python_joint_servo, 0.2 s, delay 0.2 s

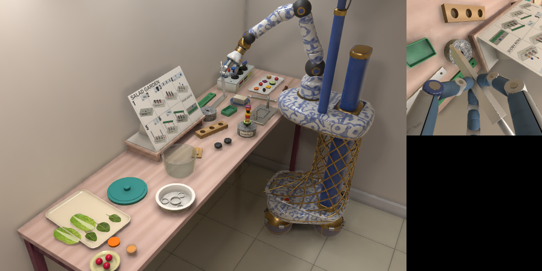R joints -25 13 -9 118 64 38 -66, 489 265 1099, 26 62 -74, 75 36 56, 10, tips 0 -10 143, 13 5 145, -13 6 145. Torso joints 591. Base. Camera -566 2096 2074, 46 -70 -55, -84 -55 0
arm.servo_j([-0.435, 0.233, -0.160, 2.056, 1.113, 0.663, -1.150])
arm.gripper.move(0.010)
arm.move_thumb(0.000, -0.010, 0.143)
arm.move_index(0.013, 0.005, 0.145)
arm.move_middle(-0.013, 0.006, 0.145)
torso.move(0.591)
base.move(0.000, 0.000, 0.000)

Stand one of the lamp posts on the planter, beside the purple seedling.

arm.servo_j([-0.204, 0.280, -0.241, 1.999, 0.989, 0.870, -1.761])
arm.gripper.move(0.000)
arm.move_thumb(0.000, -0.008, 0.142)
arm.move_index(-0.006, 0.003, 0.135)
arm.move_middle(0.004, 0.003, 0.137)
